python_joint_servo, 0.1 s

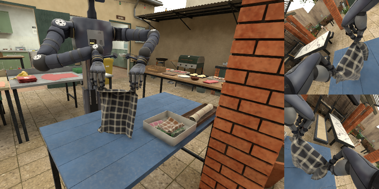R joints 46 28 -60 111 10 -99 75, 549 -118 313, 13 -4 -99, 94 -30 13, 0, tips 15 40 125, 21 50 126, 9 52 127, -13 47 122, -28 49 109. L joints 89 26 -112 78 100 -24 -7, 633 26 311, 7 -12 -99, -58 80 -14, 0, tips 13 -43 123, 21 -49 125, 3 -49 126, -12 -47 122, -28 -49 110. Torso joints 914. Base. Camera 1284 -370 529, -77 55 -32, 56 82 4
right.servo_j([0.802, 0.487, -1.054, 1.945, 0.176, -1.728, 1.307])
right.gripper.move(0.000)
right.move_thumb(0.015, 0.040, 0.125)
right.move_index(0.021, 0.050, 0.126)
right.move_middle(0.009, 0.052, 0.127)
right.move_ring(-0.013, 0.047, 0.122)
right.move_little(-0.028, 0.049, 0.109)
left.servo_j([1.557, 0.458, -1.948, 1.366, 1.741, -0.412, -0.121])
left.gripper.move(0.000)
left.move_thumb(0.013, -0.043, 0.123)
left.move_index(0.021, -0.049, 0.125)
left.move_middle(0.003, -0.049, 0.126)
left.move_ring(-0.012, -0.047, 0.122)
left.move_little(-0.028, -0.049, 0.110)
torso.move(0.914)
base.move(0.000, 0.000, 0.000)

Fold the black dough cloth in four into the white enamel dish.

right.servo_j([0.761, 0.473, -1.104, 1.986, 0.129, -1.757, 1.365])
right.move_thumb(0.021, 0.082, 0.100)
right.move_index(0.018, 0.026, 0.113)
right.move_middle(0.005, 0.038, 0.119)
left.servo_j([1.574, 0.511, -2.021, 1.475, 1.630, -0.349, 0.000])
left.move_thumb(0.020, -0.079, 0.101)
left.move_index(0.018, -0.026, 0.113)
left.move_middle(0.006, -0.035, 0.118)
left.move_ring(-0.012, -0.048, 0.122)
torso.move(0.915)
